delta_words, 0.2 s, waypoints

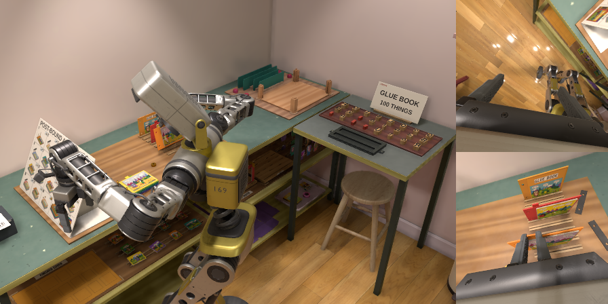R -312 1028 1868, -43 79 44, 72 0 70, 16. L -439 856 1018, 0 100 0, 26 0 96, 110. Base. Camera 1185, -1 54 84, 100 1 0

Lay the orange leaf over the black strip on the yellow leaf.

R left 13 down 2 near 27 tipnear 7 tipright 6 close 2 L right 0 B500500500
